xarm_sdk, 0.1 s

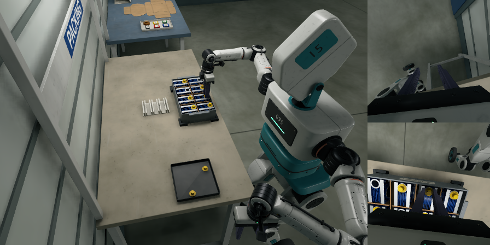R 257 -531 94, 0 0 -100, 9 100 0, 24. L 412 318 145, 0 0 -100, 97 -25 0, 60. Base. Camera 714 596 1038, -19 -69 -70, -96 28 -1
right.set_servo_cartesian([256.8, -531.4, 93.7, -180.0, 0.1, 175.0])
right.set_gripper_position(163)
left.set_servo_cartesian([411.7, 317.9, 145.1, 180.0, -0.1, 75.3])
left.set_gripper_position(396)
base.move(0.0, 0.0, 0.0)

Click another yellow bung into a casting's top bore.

right.set_servo_cartesian([257.1, -530.5, 110.7, -180.0, 0.0, 175.0])
right.set_gripper_position(196)
left.set_servo_cartesian([411.9, 317.7, 145.1, 180.0, -0.1, 75.3])
base.move(-0.1, 0.0, 0.0)
